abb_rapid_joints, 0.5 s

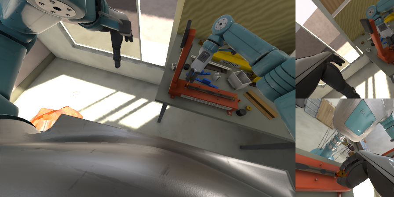R joints 78 14 -77 45 107 -103 -116, 490 -122 909, -6 3 -100, -85 52 7, 18, tips 15 27 124, 24 60 125, 6 60 125. L joints 81 42 -53 142 63 -115 81, 387 157 1107, 0 0 -100, -100 0 0, 96, tips 15 12 123, 21 -106 124, 4 -106 125. Torso joints 327. Base. Camera 121 14 1361, 42 10 -90, 24 -97 0
T_ROB_R: MoveAbsJ [77.9,13.5,-76.6,44.7,107.1,-103.0,-115.9], vmax, fine, tool0;
T_ROB_R: g_MoveTo 18.4;
T_ROB_R: Set_thumb [14.7,26.5,124.2];
T_ROB_R: Set_index [24.1,60.0,125.2];
T_ROB_R: Set_middle [5.7,59.9,125.3];
T_ROB_L: MoveAbsJ [80.8,41.6,-53.5,141.7,62.6,-115.3,81.3], vmax, fine, tool0;
T_ROB_L: g_MoveTo 96.0;
T_ROB_L: Set_thumb [15.2,12.0,123.1];
T_ROB_L: Set_index [21.2,-105.7,124.2];
T_ROB_L: Set_middle [4.1,-106.2,125.3];
Set_torso [326.9];
Set_base [0.0,0.0,0.0];

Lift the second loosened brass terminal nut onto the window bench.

T_ROB_R: MoveAbsJ [68.7,27.7,-68.5,57.3,103.9,-73.6,-79.1], vmax, fine, tool0;
T_ROB_R: g_MoveTo 3.4;
T_ROB_R: Set_thumb [14.7,34.6,122.2];
T_ROB_R: Set_index [23.1,56.1,124.2];
T_ROB_R: Set_middle [5.8,54.9,123.5];
T_ROB_L: MoveAbsJ [80.8,41.7,-53.4,141.8,62.6,-115.3,81.3], vmax, fine, tool0;
